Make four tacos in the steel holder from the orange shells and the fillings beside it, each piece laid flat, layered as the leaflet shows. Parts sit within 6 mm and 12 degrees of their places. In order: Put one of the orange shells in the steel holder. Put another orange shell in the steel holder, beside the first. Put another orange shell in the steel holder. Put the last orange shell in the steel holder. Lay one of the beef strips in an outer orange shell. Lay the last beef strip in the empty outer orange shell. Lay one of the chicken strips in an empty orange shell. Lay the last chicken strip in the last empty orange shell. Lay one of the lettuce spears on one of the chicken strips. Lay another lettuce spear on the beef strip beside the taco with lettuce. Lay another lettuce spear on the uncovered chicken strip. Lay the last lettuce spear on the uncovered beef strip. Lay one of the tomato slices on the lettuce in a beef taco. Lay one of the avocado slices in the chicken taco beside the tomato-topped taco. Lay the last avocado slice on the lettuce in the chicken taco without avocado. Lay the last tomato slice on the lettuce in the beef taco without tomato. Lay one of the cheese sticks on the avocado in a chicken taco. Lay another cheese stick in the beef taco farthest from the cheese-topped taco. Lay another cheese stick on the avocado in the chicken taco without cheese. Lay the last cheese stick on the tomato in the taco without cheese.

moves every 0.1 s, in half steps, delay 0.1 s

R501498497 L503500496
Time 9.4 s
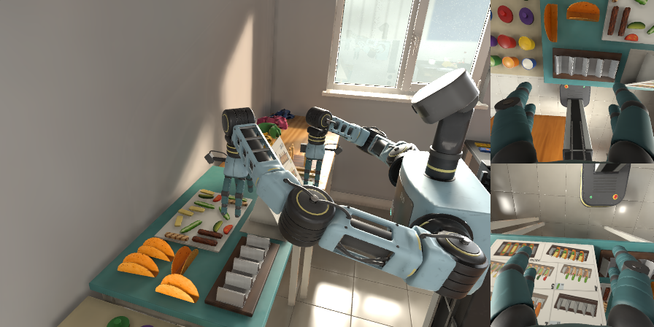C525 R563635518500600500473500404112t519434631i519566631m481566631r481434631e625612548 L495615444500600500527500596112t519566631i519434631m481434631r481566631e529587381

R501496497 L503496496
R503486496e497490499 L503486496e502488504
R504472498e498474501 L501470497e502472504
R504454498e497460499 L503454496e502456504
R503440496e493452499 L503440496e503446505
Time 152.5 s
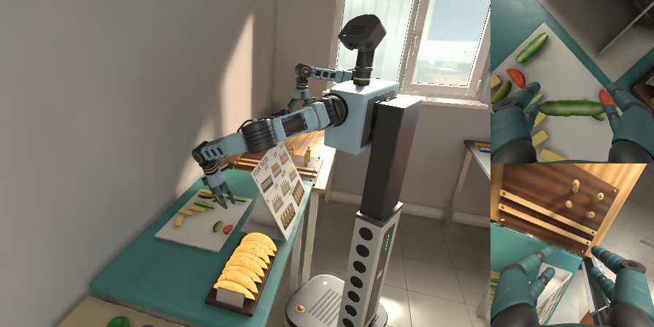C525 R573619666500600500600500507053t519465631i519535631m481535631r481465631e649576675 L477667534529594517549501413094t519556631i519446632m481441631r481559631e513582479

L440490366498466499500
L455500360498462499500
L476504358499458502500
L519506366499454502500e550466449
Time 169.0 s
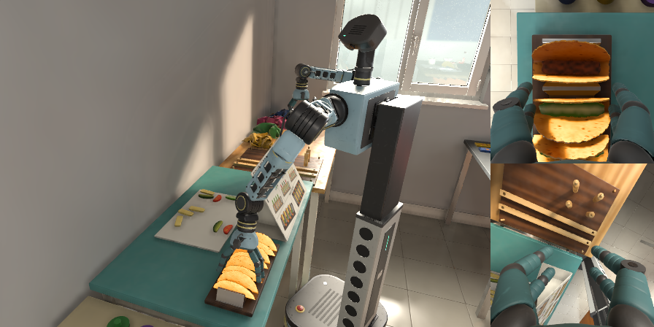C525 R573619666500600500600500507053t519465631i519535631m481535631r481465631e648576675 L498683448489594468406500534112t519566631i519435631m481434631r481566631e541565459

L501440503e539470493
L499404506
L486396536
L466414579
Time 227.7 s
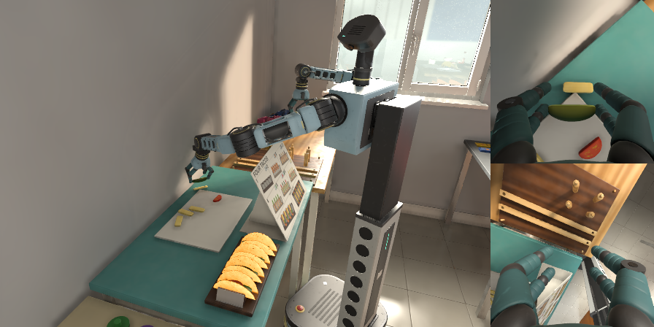C525 R573619667500600499600500507053t519465631i519535631m481535631r481465631e649576675 L447670592479592534586501552059t519538631i519462631m481456631r481543631e501598510

L513470343504434502500
L514488336504432502500
L515498335503430504500
L514500332503430504500
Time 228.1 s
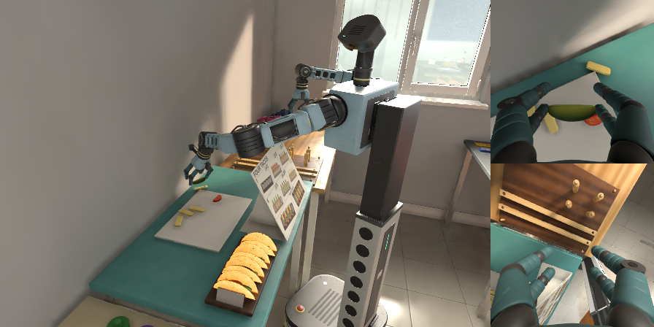C525 R573619666500600500600500507053t519465631i519535631m481535631r481465631e649576675 L448665568467590527563500577059t519538631i519462631m481456631r481543631e507590490

L514502332503428504500
L515502330501428503500
L516502331500428504500
L517502329500428504500
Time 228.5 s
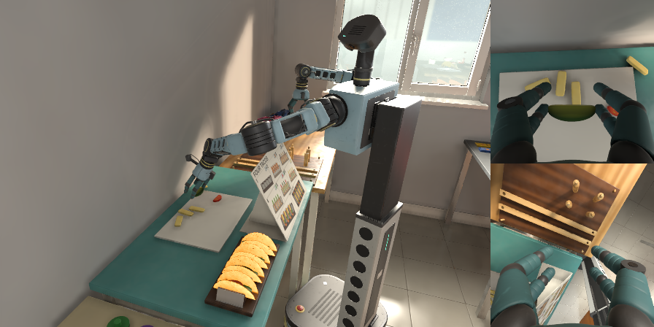C525 R573619666500600500600500507053t519465631i519535631m481535631r481465631e649576675 L450666542457589514530500595059t519538631i519462631m481456631r481543631e514581477

L522502329500426504500
L528502330500426504500e547454457
L544502334497424505500
L559502339497422505500
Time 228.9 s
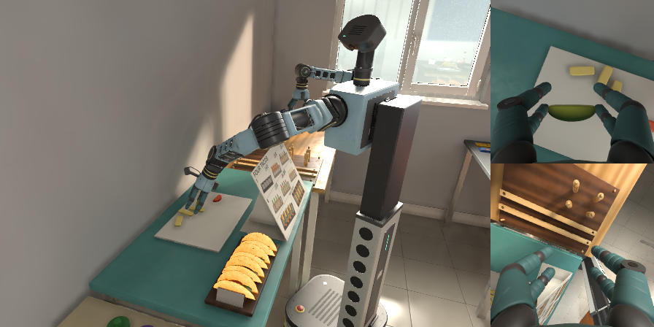C525 R573619666500600500600500507053t519465631i519535631m481535631r481465631e648576675 L453666515453588496491500600059t519538631i519462631m481456631r481543631e522573470

L582502349497420505500
L600502360495420504500
L618502374495420504500e548462475
L632502386494422504500e550466476
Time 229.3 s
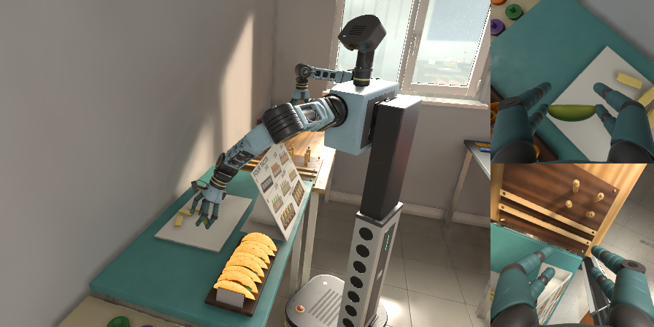C525 R573619666500600500600500507053t519465631i519535631m481535631r481465631e648576675 L465667492456587476451499587059t519538631i519462631m481456631r481543631e530566465

L639502394494424504500e548470480
L643504400495426502500e548470482
L638504409495428502500e543472486
L628504417495434502500e540476487
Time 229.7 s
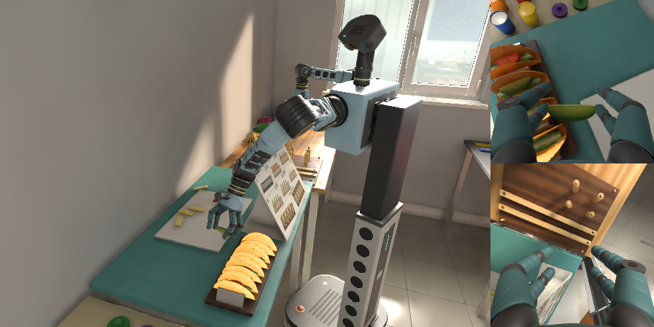C525 R573619666500600500600500507053t519465631i519535631m481535631r481465631e648576675 L486667475468585459421500561059t519538631i519462631m481456631r481543631e538561462

L603502434496448500500
L574500452496462500500
L546500472
L522500487498488499500
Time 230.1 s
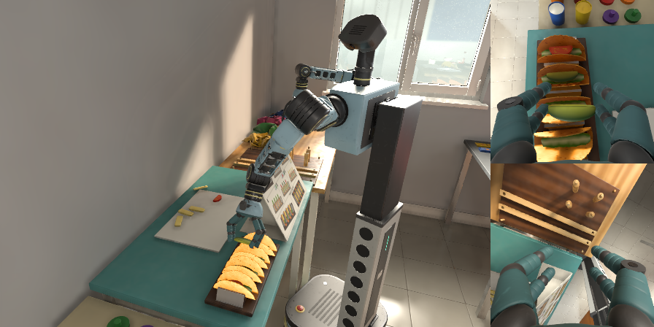C525 R573619666500600500600500507053t519465631i519535631m481535631r481465631e648576675 L501668464479584450407500537059t519538631i519462631m481456631r481543631e542558460

hold
hold
hold
L504510500
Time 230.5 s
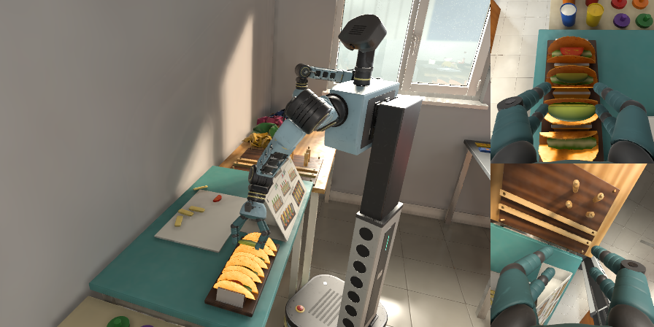C525 R573619666500600500600500507053t519465631i519535631m481535631r481465631e648576675 L503668463481584449406500534059t519538631i519462631m481456631r481543631e542558460

L504524500
L504544502
L502556501
L502556501
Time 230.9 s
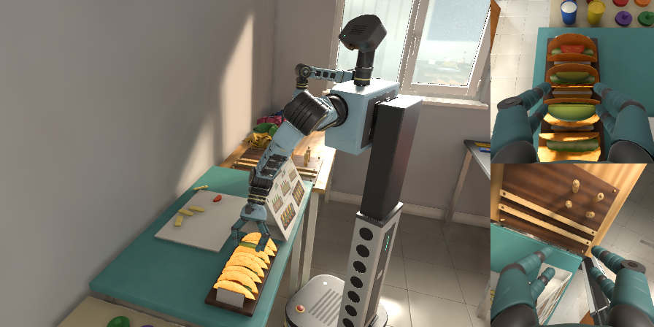C525 R573619666500600500600500507053t519465631i519535631m481535631r481465631e648576675 L503672464482584449406500534059t519538631i519462631m481456631r481543631e538562461

L502546501
L504528502
hold
hold
